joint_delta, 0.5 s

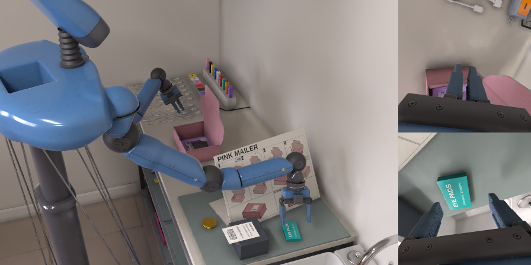R joints 20 45 55 -20 -102 95, 609 -490 66, -16 -30 -94, 88 -48 0, 86. L joints 22 27 97 16 -103 -121, 620 370 133, 42 -12 -90, 87 -24 44, 13. Torso joints 707. Base. Camera -325 -1331 1238, 44 71 -54, 84 -54 -2

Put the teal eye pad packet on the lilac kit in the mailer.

R510460519501520507485 L500501498500501500500 B500500500
